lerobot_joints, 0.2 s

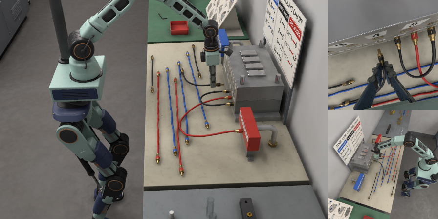R joints -15 45 -16 85 15 47 -7, 618 37 69, 8 0 -100, 0 -100 0, 9. Torso joints 387. Base. Camera 384 -1483 1095, 0 79 -61, 100 -2 -3
{"j1.pos": -14.8, "j2.pos": 45.4, "j3.pos": -16.4, "j4.pos": 85.5, "j5.pos": 15.3, "j6.pos": 46.7, "j7.pos": -6.7, "grip.pos": 7, "t1.pos": 387.3, "forward.pos": 0.0, "left.pos": 0.0, "turn_left.pos": 0.0}

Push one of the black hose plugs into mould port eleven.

{"j1.pos": -14.4, "j2.pos": 45.8, "j3.pos": -16.4, "j4.pos": 84.6, "j5.pos": 15.3, "j6.pos": 47.1, "j7.pos": -6.9, "grip.pos": 0, "t1.pos": 387.3, "forward.pos": 0.1, "left.pos": 0.0, "turn_left.pos": 0.0}
